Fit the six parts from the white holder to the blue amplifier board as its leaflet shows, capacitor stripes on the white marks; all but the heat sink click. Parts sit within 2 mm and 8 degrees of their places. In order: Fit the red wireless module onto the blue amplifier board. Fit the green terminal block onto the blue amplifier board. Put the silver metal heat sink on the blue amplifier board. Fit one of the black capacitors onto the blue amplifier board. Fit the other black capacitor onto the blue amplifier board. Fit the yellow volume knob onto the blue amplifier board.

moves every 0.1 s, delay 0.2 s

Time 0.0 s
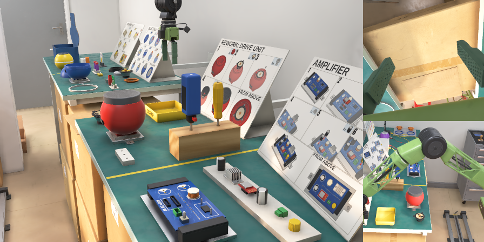C518 R485564667500600500538500407104e411429616

hold
R500496500
R500490500
R500480500
R500471500
R499461499500502500500
R497455497500505500500
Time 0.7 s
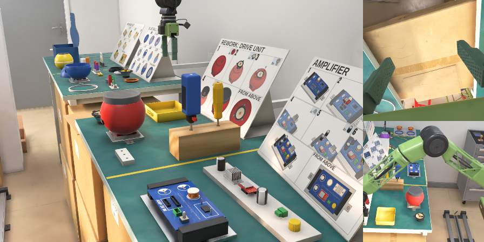C518 R486557667500600500538500407104e409425614

R492456491500512500500
R485462482500521500500
R480471475500527500500
R478482472500530501500
R477490471500531501500
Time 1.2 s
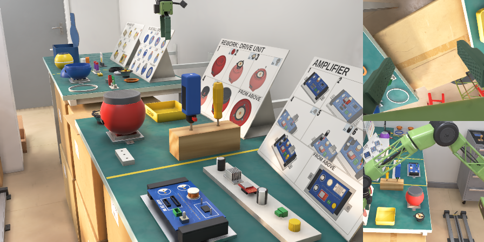C518 R479535660501600500509500400104e399410606

R476495469500531500500
R475496469500529500500
R475497469499525501500
R478499472499519501500
R481500477500512500500
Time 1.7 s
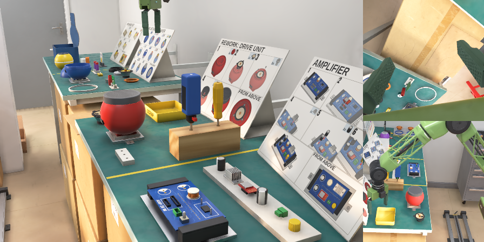C518 R466532644500600500456500410104e389397596

R487500483500506500500
R492500489
R496500494
hold
hold
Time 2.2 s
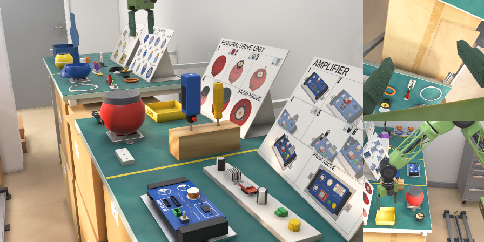C518 R459532636500600500446500416104e385392591

hold
hold
R499500500 B500499499
R499500500500501500500 B500496492
R500500500 B500489480
B500481467
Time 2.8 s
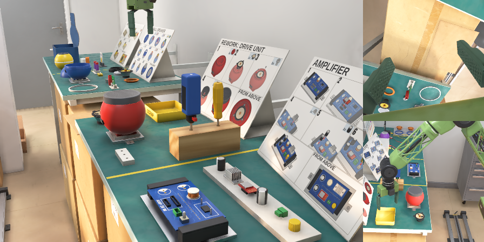C518 R460532634500600500445500417104e386392590

B501473454
B502467444
B503462435
B506459429
B509457426
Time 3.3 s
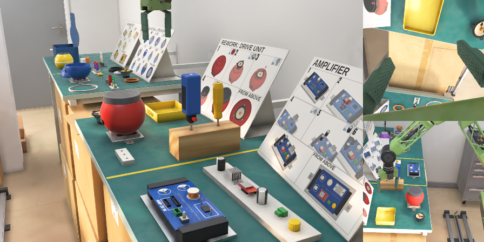C518 R482532586500600500430500428104e401392556

B510457425
B512459426
B515462430
B515467437
B514472445
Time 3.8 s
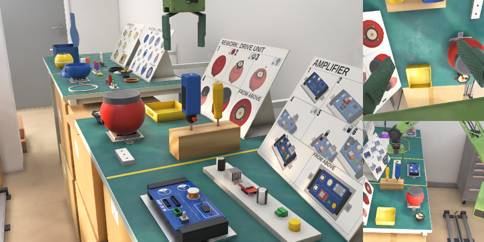C518 R503532508500600500413500450104e417392501

B512478455
B510484467
B506491481
hold
hold
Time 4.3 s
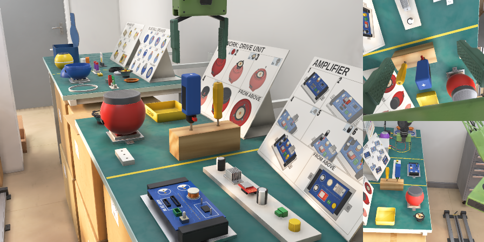C518 R507532465500600500407500464104e421392471

hold
hold
hold
hold
R504503496500500500460
